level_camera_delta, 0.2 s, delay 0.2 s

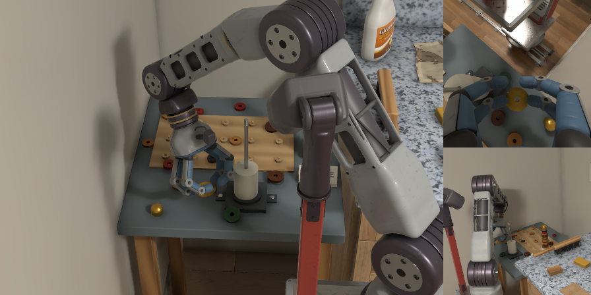R -46 1040 1119, 32 86 -39, -78 0 -63, 15, tips 18 -20 129, 18 11 127, -18 24 131, -18 -24 131. Camera 1118, -1 64 77, 100 2 0

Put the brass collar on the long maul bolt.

R498449497496534498501t500500500i500500500m500492497r500509497
